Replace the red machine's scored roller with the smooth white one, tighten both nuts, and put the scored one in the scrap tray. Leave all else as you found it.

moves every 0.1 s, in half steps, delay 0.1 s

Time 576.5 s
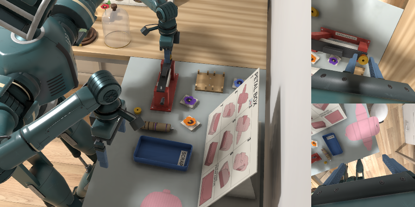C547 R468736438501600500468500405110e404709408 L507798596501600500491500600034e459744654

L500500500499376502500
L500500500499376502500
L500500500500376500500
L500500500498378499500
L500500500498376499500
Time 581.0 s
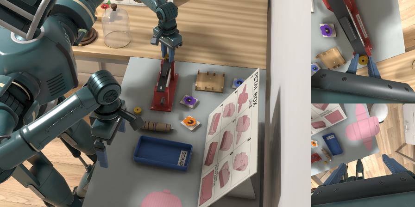C547 R468736438501600500468500405110e404708407 L507799596500600500449500586026e459744654

L500500500500624500500
L500500500503624499500
L500500500503624499500
L500500500503616499500
L500500500500574500500
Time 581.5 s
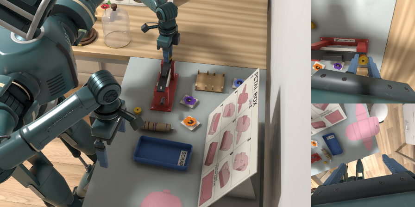C547 R468736438501600500468500405110e404708407 L507799596500600500552500585026e459744654

L500500500500530500500
hold
hold
L500500500500450500515
L500500500500400500508
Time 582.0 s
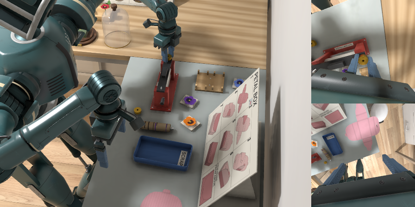C547 R468736438501600500468500405110e404708407 L507799596500600500554500584027e459744654

L500500500500376500500
L500500500498378499500
L500500500498376499500
L500500500497376501500
L500500500497378501500e502494501
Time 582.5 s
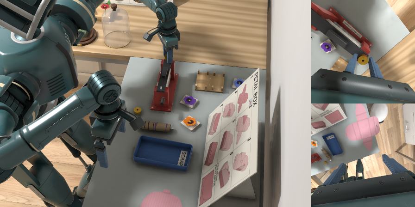C547 R468736438501600500468500405110e404708407 L507799596500600500449500586034e459745654

L500500500500376500500
L500498500500376500500
L498500499500374500500
L500500500498376499500
L500500500498376499500
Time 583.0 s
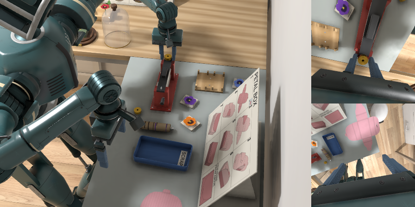C547 R468736438501600500468500405110e404708407 L507799596501600500400501492034e459744654

L500498500497378501500
L500498500497376501500
L500500500498376499500
L500500500500376500500
L500500500500376500500
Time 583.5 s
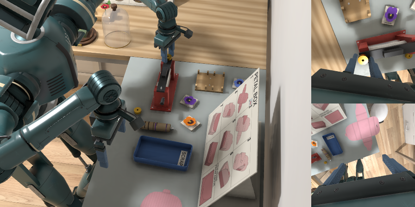C547 R468736438501600500468500405110e404708407 L506798596501600500461500408034e459744654

L500500500497376501500
L500500500498376499500
L500500500498376499500
L500500500498376499500
L500498500497376501500e501492503
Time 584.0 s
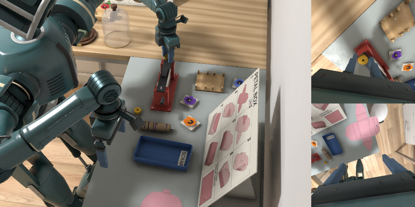C547 R468736438501600500468500405110e404708407 L507798596501600500566500425034e459745654

L500498500497378501500
L500498500498376499500
L500502500500378500500
L500500500500386500489
L500500500500426500500
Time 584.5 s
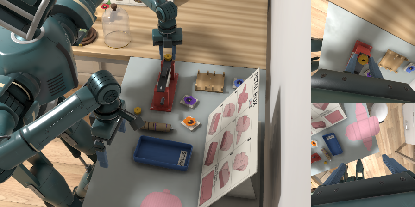C547 R468736438501600500468500405110e404708407 L507798596500600500598500522030e459744654

L500500500500476500500
L500500500500542500500
L500500500500594500500
L500500500500620500500
L500500500502624501500
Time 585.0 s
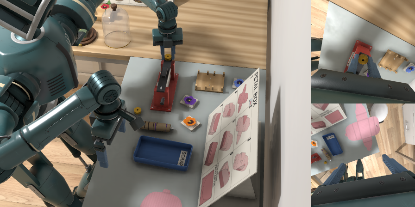C547 R468736438501600500468500405110e404708408 L507798596500600500598500481027e459744654

L500500500502624501500
L500500500502624501500
L500500500500624500500
L500500500502622501500
L500500500503624499500
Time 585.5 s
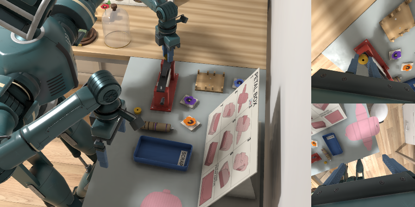C547 R468736438501600500468500405110e404708408 L507798596500600500528500404027e459744654

L500500500503624499500
L500500500502624501500
L500500500502624501500
L500500500500624500500
L500500500500624500500
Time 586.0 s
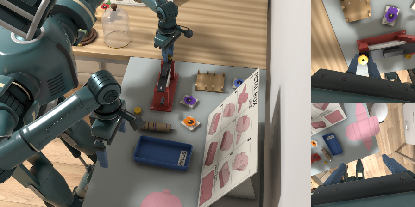C547 R468736438501600500468500405110e404708408 L507798596500600500426500433027e459745654

L500500500503622499500
L500500500503624499500
L500500500503624499500e501492503
L500500500500624500500
L500500500500624500500
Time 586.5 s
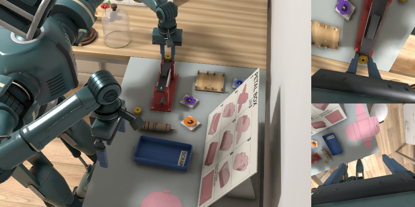C547 R468736438501600500468500405110e404708407 L507798596500600500407500536027e459744654

L500500500502622501500
L500500500503622499500
L500500500502622501500
L500500500502624501500
L500500500502624501500
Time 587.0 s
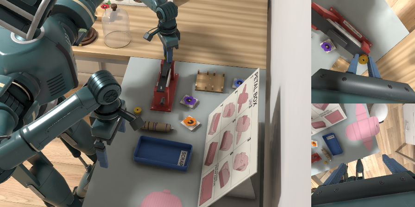C547 R468736438501600500468500405110e404708407 L507798596500600500489500599027e459744654

L500500500501624498500
L500500500500616500500
L500500500500574500500
L500500500502530501500
hold
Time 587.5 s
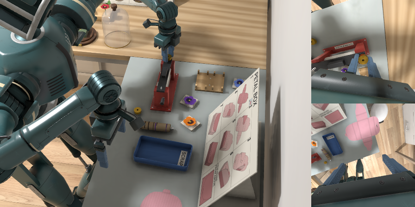C547 R468736438501600500468500405110e404708407 L507798596500600500562500579027e459744654

hold
L500500500498450499515
L500500500498402499507
L500500500500380500500
L500500500500378500500
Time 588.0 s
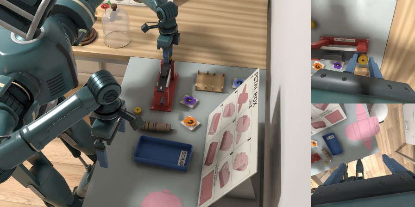C547 R468736438501600500468500405110e404708407 L507798596500600500512500599034e459744654

L500500500498376499500
L500500500498376499500
L500500500500378500500
L500500500500378500500
L500500500498376499500
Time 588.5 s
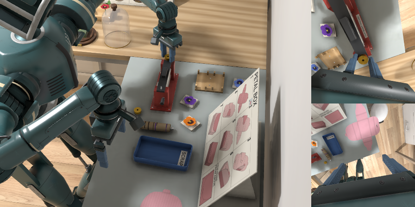C547 R468736438501600500468500405110e404708407 L507798596500600500417500556034e459745654

L500500500498376499500
L500500500497378501500e502496501
L500500500497378501500
L500500500498376499500
L497502501500376500500
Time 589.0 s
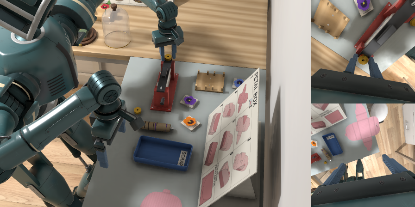C547 R468736438501600500468500405110e404709408 L507798596501600500413500451034e459744654

L500500500499376502500
L500500500497376501500
L500500500498374499500
L500500500498376499500
L500500500498376499500
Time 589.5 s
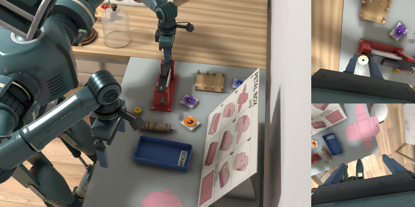C547 R468736438501600500468500405110e404709408 L507798596501600500505500400034e459744654

L500500500497376501500
L500500500499376502500
L500500500500378500500
L500500500500378500500e501492503
L500500500498376499500
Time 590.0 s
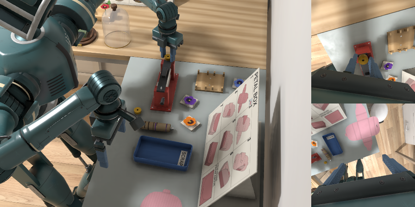C547 R468736438501600500468500405110e404709408 L506799596500600500591500459034e459744654

L502498501498376499500
L500502500498388499490
L500500500500426500500
L500500500500478500500
L500500500500544500500
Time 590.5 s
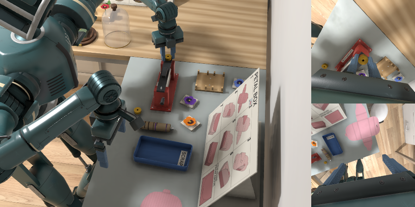C547 R468736438501600500468500405110e404708407 L507799596500600500594500533027e459744654

L500500500500594500500
L500500500500618500500
L500500500502624501500
L500500500503624499500
L500500500503624499500
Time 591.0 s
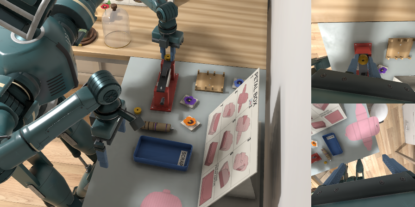C547 R468736438501600500468500405110e404708407 L507799596500600500580500441027e459744654

L500500500502624501500
L500500500502624501500
L500500500502624501500
L500500500502624501500
L500500500502624501500
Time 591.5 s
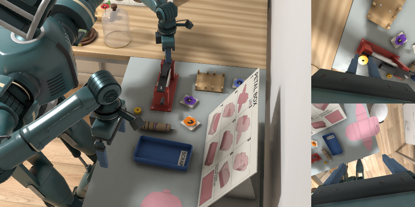C547 R468736438501600500468500405110e404708407 L507799596500600500483500401027e459744654

L500500500502624501500
L500500500503622499500
L500500500503624499500
L500500500501624498500
L500500500500624500500
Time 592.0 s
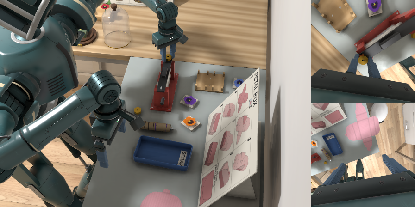C547 R468736438501600500468500405110e404708407 L507799596500600500405500470027e459745654

L500500500502624501500
L500500500503622499500
L500500500503624499500
L500500500500626500500
L500500500500626500500e502492501
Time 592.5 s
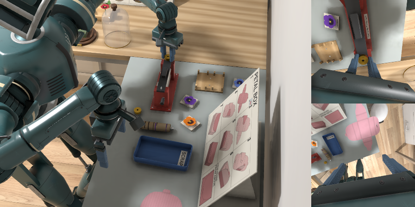C547 R468736438501600500468500405110e404708407 L507799596500600500431500572027e459745654

L500500500502624501500
L500500500503622499500
L500500500503622499500
L500500500500624500500
L500500500502618501500
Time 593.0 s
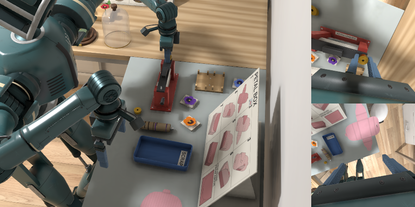C547 R468736438501600500468500405110e404708407 L507799596500600500533500594027e459744654

L500500500500576500500
L500500500500530500500
hold
hold
L500500500500452500515
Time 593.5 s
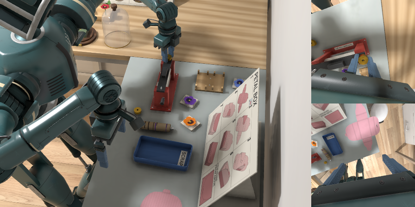C547 R468736438501600500468500405110e404708407 L507799596500600500562500578027e459744654

L500500500500402500507
L500500500500378500500
L500500500498376499500
L500500500498376499500
L500500500498376499500
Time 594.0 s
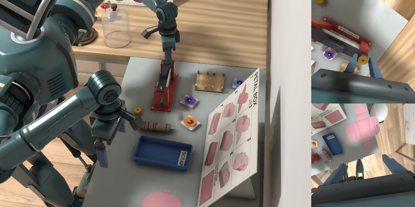C547 R468736438501600500468500405110e404708407 L507799596501600500469500595034e459744654

L500500500500376500500
L500500500499378502500
L500498500497376501500
L500498500498376499500
L500500500500376500500
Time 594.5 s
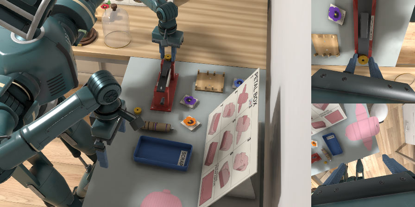C547 R468736438501600500468500405110e404708407 L507798596500600500401500515034e459745654

L500502500500376500500
L500500500498376499500e502494501
L500498500498376499500
L500498500498376499500
L500502500497376501500
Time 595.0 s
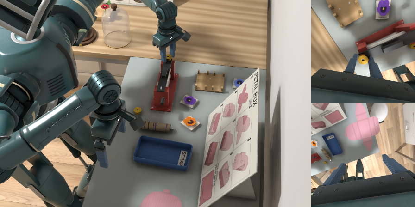C547 R468736438501600500468500405110e404709408 L507798596501600500442500419034e459744654

L500500500497374501500
L500500500498374499500
L500500500500376500500
L500500500500378500500
L500500500497378501500
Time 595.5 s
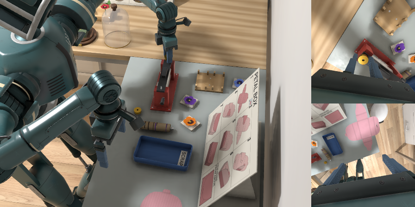C547 R468736438501600500468500405110e404709408 L507799596500600500547500412034e459745654

L500500500498378499500
L500500500498376499500
L500500500498376499500
L500498500498376499500
L500498500500384500490
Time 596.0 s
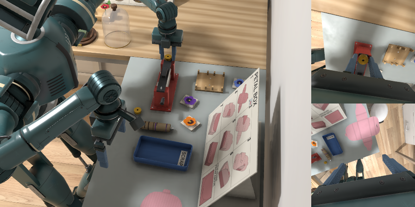C547 R468736438501600500468500405110e404709408 L507798596501600500600499503034e459745654

L500500500500428500500
L500502500500478500500
L500502500500542500500e501490503
L500502500500592500500
L500502500500616500500
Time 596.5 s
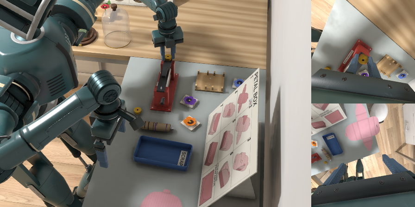C547 R468736438501600500468500405110e404708408 L507798596501600500600499503027e459744654

L500502500502620501500
L500502500502620501500
L500502500502622501500
L500502500502620501500
L500502500502620501500
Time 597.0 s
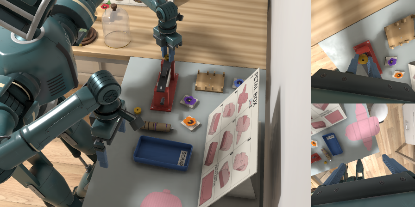C547 R468736438501600500468500405110e404709408 L507798596500600500551500414027e459744654

L500502500502620501500
L500502500502620501500
L500502500502620501500
L500502500502620501500
L500502500501620498500
